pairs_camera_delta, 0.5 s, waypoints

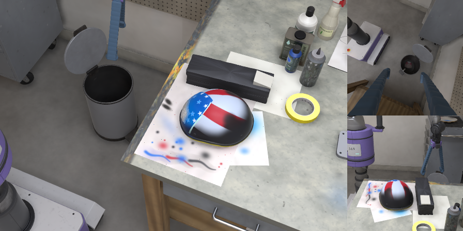R -234 -310 1852, -15 50 85, 12 -84 52, 150. Camera 2094, 0 -57 -82

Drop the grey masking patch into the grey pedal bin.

position x=+55 y=+21 z=-132 rotation rx=-1.0 ry=-2.0 rz=+1.4 grip=-16
